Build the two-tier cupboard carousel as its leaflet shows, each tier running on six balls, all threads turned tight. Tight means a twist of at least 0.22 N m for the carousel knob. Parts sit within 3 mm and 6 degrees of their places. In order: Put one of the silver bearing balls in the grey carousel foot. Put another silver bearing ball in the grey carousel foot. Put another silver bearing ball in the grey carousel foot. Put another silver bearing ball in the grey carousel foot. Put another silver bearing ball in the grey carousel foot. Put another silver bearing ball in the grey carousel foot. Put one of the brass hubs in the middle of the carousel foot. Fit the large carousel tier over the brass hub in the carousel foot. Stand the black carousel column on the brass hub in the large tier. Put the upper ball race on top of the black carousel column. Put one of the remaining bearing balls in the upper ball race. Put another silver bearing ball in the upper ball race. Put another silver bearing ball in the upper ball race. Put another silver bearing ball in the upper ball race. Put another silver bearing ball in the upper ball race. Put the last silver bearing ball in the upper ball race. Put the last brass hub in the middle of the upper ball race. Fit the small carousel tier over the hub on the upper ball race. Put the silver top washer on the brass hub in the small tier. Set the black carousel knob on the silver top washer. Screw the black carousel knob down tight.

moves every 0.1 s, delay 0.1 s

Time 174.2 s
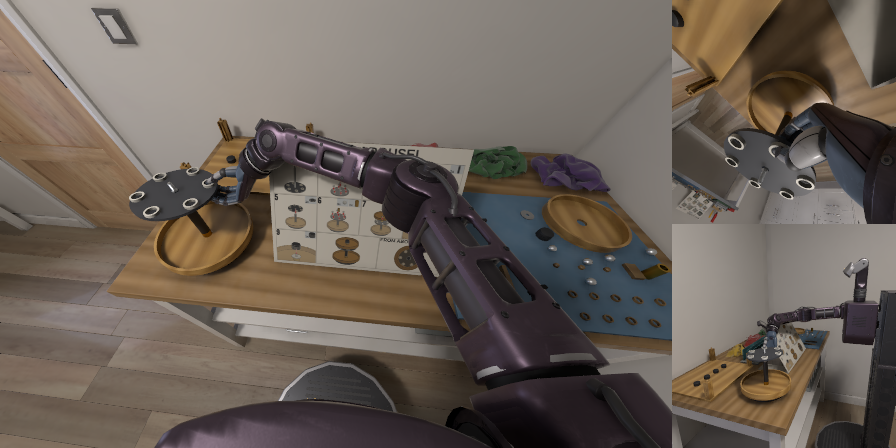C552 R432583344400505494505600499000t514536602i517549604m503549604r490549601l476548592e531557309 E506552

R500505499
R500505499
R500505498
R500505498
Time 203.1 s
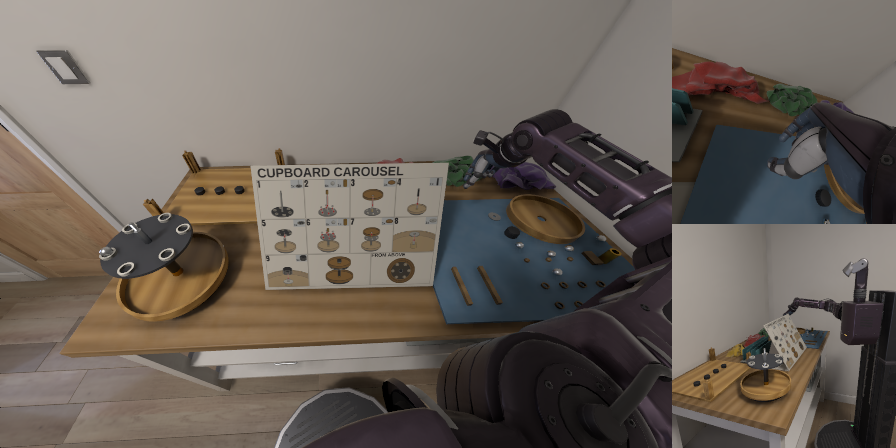C547 R591589372477597503542507590015t513520604i513559605m505537562r491533555l482533550e606552283 E474547

R553517482497517495500
R552516482497517495500
R553516481497517495500
R553515480497517494500
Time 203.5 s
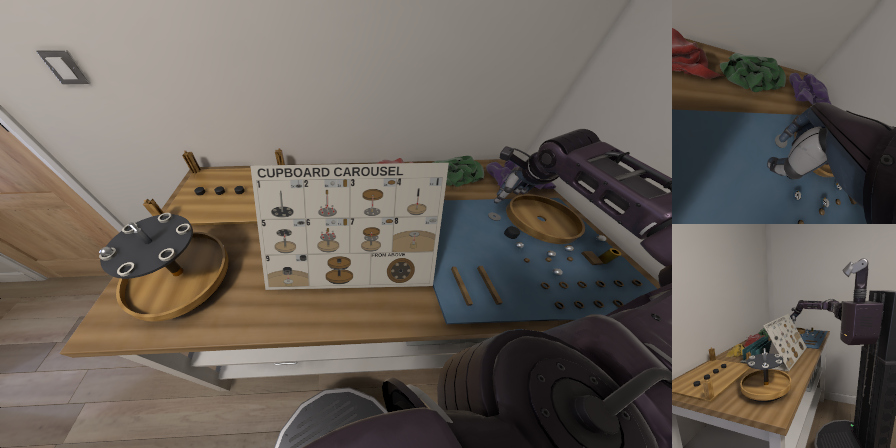C547 R613597365483599503562508578015t513520604i513559605m505537562r491533555l482533550e608553277 E474547

R552515479497517495500
R552514479497517495500
R552515478497517495500
R550515478498517495500
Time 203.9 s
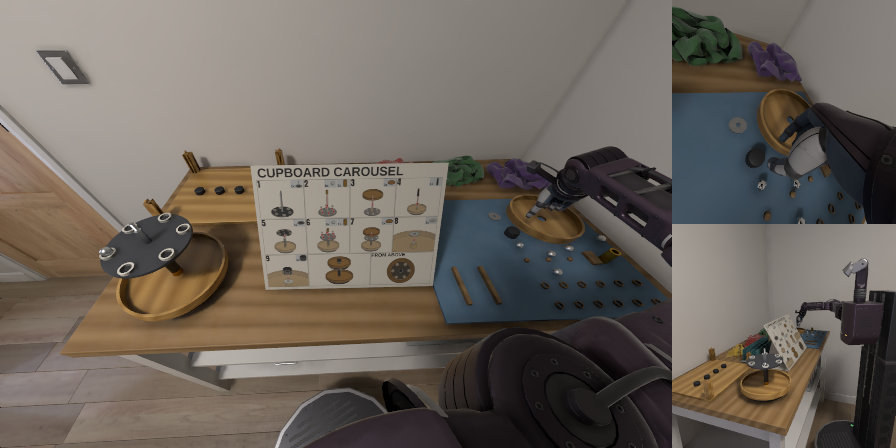C547 R634603357490600502579506561015t513520604i513559605m505537562r491533555l482533550e609552274 E474547

R548515478498516495500
R544515480499515495500
R538515483499513496500
R528514488499510497500
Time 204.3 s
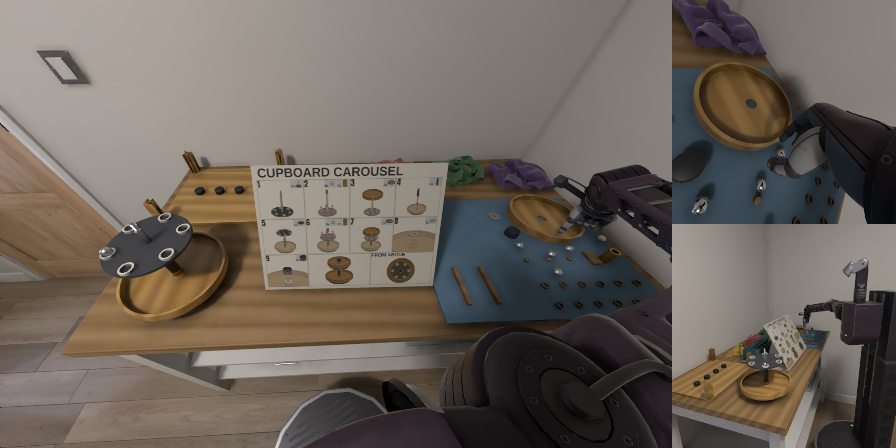C547 R655609348497600501591503541015t513520604i513559605m505537562r491533555l482533550e608552276 E474547

R517514492499507498500
R508512496
R502507498500501499500
hold
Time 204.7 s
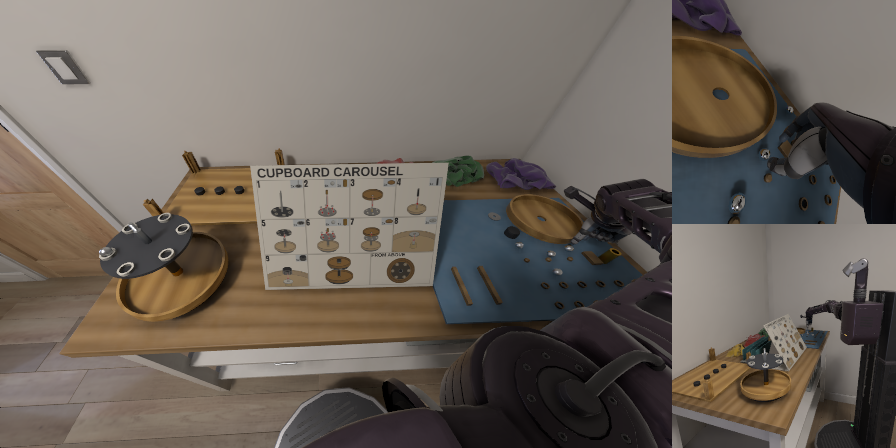C547 R664615345499600500595501531015t513520604i513559605m505537562r491533555l482533550e607553281 E474547

hold
Re499508500
hold
hold
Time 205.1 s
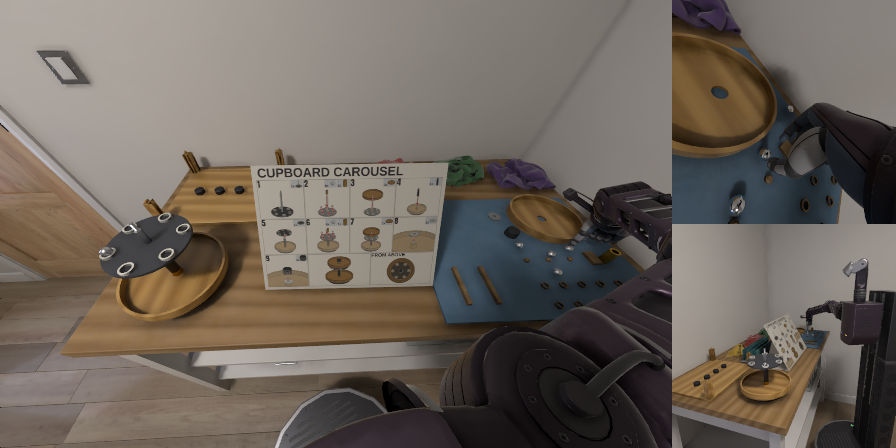C547 R664616344500600500595500531015t513520604i513559605m505537562r491533555l482533550e607554281 E474547

hold
hold
hold
R497499499
R496499500
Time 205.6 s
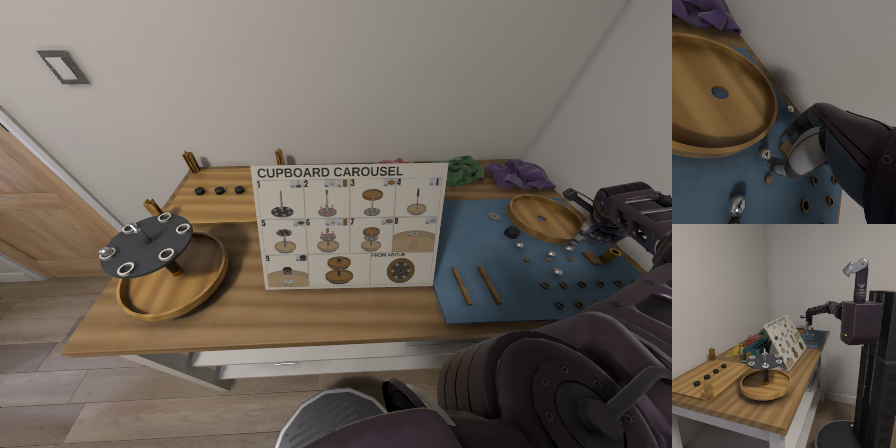C547 R664616345500600500595500531015t513520604i513559605m505537562r491533555l482533550e607556280 E474547

hold
hold
hold
R498507499
R498515499500501499500
